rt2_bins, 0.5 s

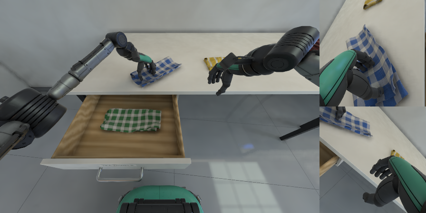R 532 -221 866, 5 0 -100, 99 14 5, 50, tips 15 14 124, 21 79 125, 4 79 125, -13 79 122, -28 82 109. L 699 68 797, 0 0 -100, -62 78 0, 61, tips 16 -11 125, 21 -87 126, 4 -88 125, -12 -85 122, -27 -83 111. Base. Head 0 35. Camera 209 0 1151, 62 0 -79, 0 -100 0

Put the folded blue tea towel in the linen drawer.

0 128 128 128 128 128 128 123 128 128 128 128 128 128 128 128 128 128 128 128 128 128 128 126 150 128 128 128 93 100 128 128 128 128 129 128 128 131 128 128 131 128 128 132 128 128 128 128 128 128
